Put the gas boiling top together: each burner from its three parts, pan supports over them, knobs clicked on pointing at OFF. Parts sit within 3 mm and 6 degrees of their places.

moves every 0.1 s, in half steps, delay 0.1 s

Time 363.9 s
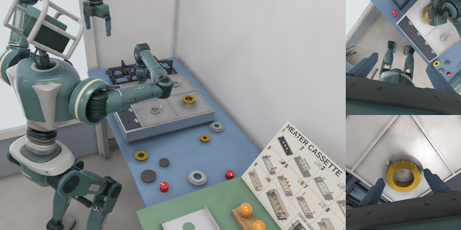C539 R473737603500600501490501400088e500692534 L425656584499600500585501447110e351617587

R541464420500484500500
R555476397500482500500
R559488387499480502500
R561498384499480502500
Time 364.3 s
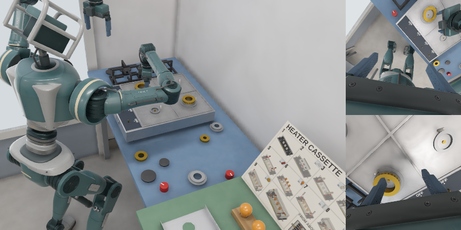C539 R481731586500600501502501400080e508689520 L425656584499600500585501447110e351617587

R561504384499480502500
R560508383497480500500
R560510383498480499500
R561512384500480500500
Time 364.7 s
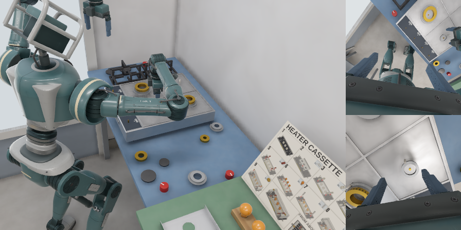C539 R494731562500600501516501401080e515689494 L425656584499600500585501447110e351617587

R561512384499478502500
R561514384499478502500
R560516386498480499500
R560518386498480499500
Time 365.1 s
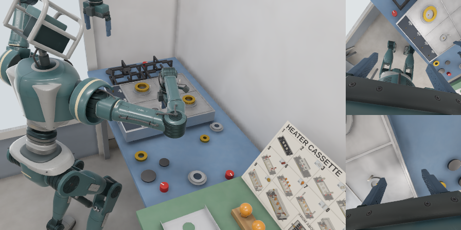C539 R507734538500600501531501405080e512687466 L425656584499600500585501447110e351617587

R560518386500480500500
R560520386500480500500
R560520386498480499500e443478418
R560522386498480499500e443480431
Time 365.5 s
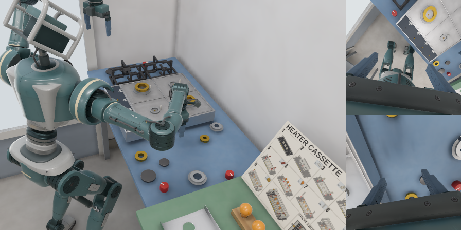C539 R520739514500600501545501411080e502681443 L425656584499600500585501447110e351617587

R559524387500480500500
R559526387500478500500
R557528389498478499500
R558530392498480499500e468494473
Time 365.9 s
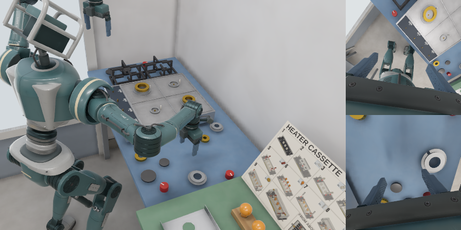C539 R532744490500600501558501418080e490676430 L425656584499600500585501447110e351617587

R553534400498482499500
R538532427500486500500
R521526457500490500500
R510514482
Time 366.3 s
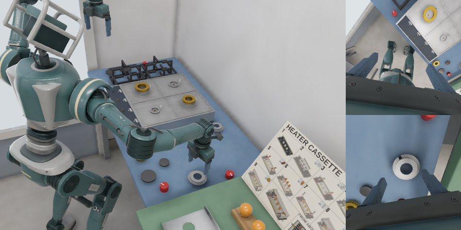C539 R541751472500600501567501425080e485675426 L425656584499600500585501447110e351617587

hold
R502500501498500499500
hold
hold
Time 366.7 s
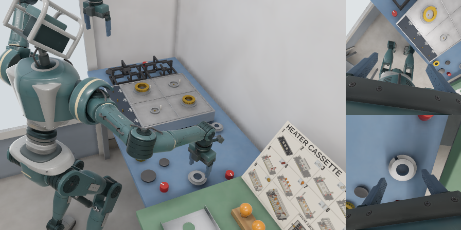C539 R542752471500600500568500426080e485675426 L425656584499600500585501447110e351617587

R499522502
R497546503
R499554502
R500544500
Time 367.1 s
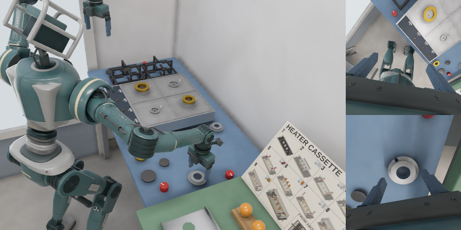C539 R542758471500600500568500426080e487675427 L425656584499600500585501447110e351617587

R500530500
R499518502500500500472
hold
R500504500
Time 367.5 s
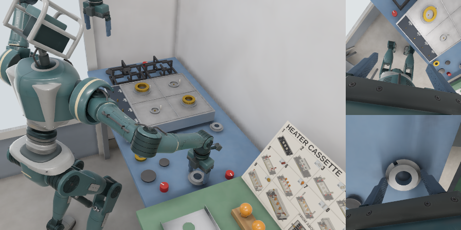C539 R542764471500600500568500426071e489676429 L425656584499600500585501447110e351617587

hold
hold
hold
R500486503500502500500
R501468508500506500500
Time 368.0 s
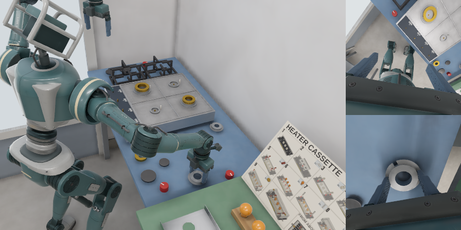C539 R542764471500600500568500426061e489676429 L425656584499600500585501447110e351617587

R500448537500512500500e502504501
R502438569500520500500e515512513
R504440595500524500500
R503448605500526500500
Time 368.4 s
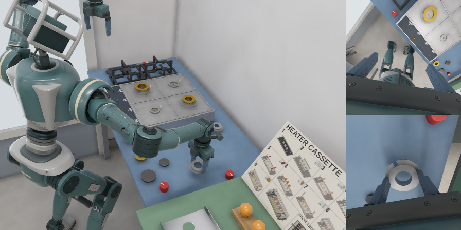C539 R542753481500600500559500419061e490677430 L425656584499600500585501447110e351617587

R502456609500526500500
R502460612500526500500
R503464615500526500500
R503466615500526500500
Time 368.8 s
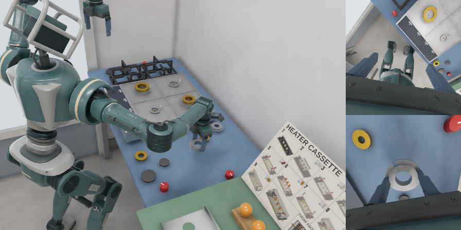C539 R543743504500600500543500410061e500680440 L425656584499600500585501447110e351617587

R503468615501526498500
R503468615501524498500
R503470615500524500500e540512599
R503472615500526500500e531506602
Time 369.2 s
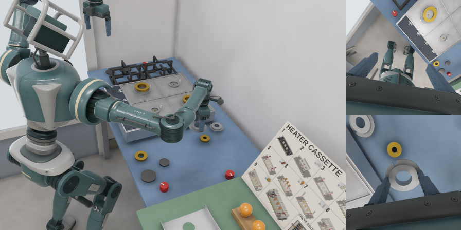C539 R543736528500600500525500403061e510685458 L425656584499600500585501447110e351617586

R503472615500526500500e525500607
R501474616500526500500
R501474616501526498500
R503476615501526498500
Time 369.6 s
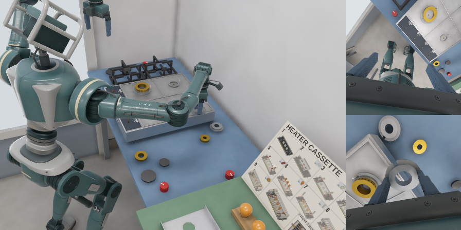C539 R544731553499600500506500400061e515686481 L425656584499600500585501447110e351617587

R502478612501524498500
R503480605501522498500
R502484578501518498500
R503490549501512498500
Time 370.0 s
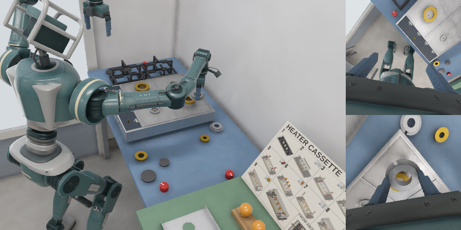C539 R544726575499600500489500401061e513684506 L425656584499600500585501447110e351617586

R502496523
hold
hold
hold
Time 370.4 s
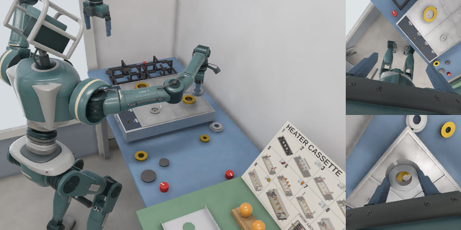C539 R544725580500600500485500401061e511683514 L425656584499600500585501447110e351617586

B500500504
B499499517
B499499535
R499498502 B498498551
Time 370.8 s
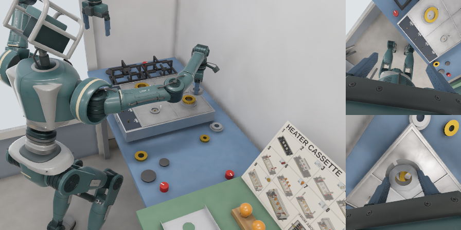C539 R542725584500600501488501401061e511683515 L423656585499600500586501450110e350617586

R499498502498500499500 B498498561
B498497565
B498497563
B498498554
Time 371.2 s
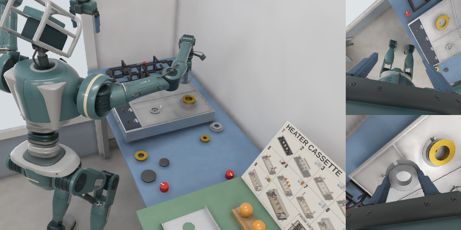C539 R526725610500600500506500400061e508683536 L409656590499600500594501466110e337617578

B499499539
B500499521
hold
hold
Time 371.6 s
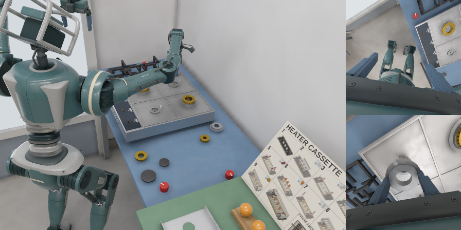C539 R515725624500600500516500401061e504683550 L400656591499600500597501475110e329617571

hold
hold
hold
hold
R498522499499500504500
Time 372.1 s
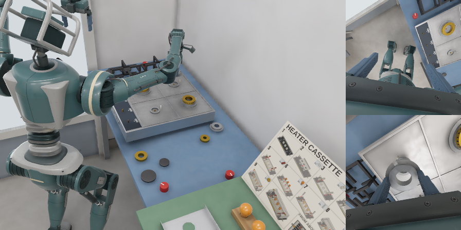C539 R516725623500600500516500401061e504683550 L401656591499600500597501475110e329617571

R496546499498500506500
R496556499496500507500
R496550499496498507500
R497536500498500509500
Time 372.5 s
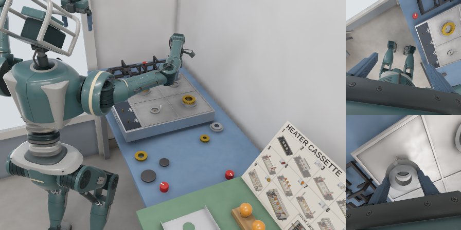C539 R515733623497600498516499401061e503686551 L401656591499600500597501475110e329617571

R498524499499500507500
R500516500499500504500
R500514500
R503508503
